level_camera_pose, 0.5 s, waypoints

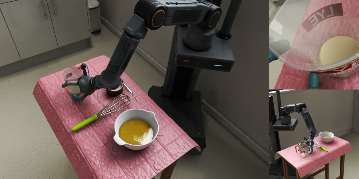R -273 784 752, -79 55 28, 62 72 32, 106, tips 0 -49 147, 86 50 137, -30 17 146. Camera 829, 3 72 70, 100 -4 0
R432696438421555528562572532106t500500500i500500500m500500500

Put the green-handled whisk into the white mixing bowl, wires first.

R440684435423557528563572529106
